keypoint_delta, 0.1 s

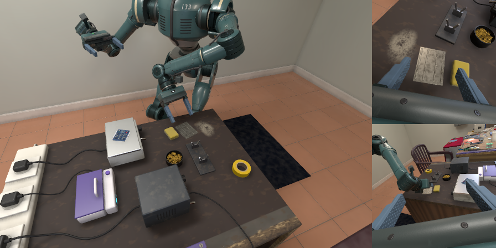R -318 308 800, 70 17 -70, -71 0 -71, 110. L -6 516 621, 43 66 -61, -82 1 -57, 82. Camera 574, 2 67 74, 100 -2 0

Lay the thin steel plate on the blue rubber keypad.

R500500500 L507514490503500501501500503
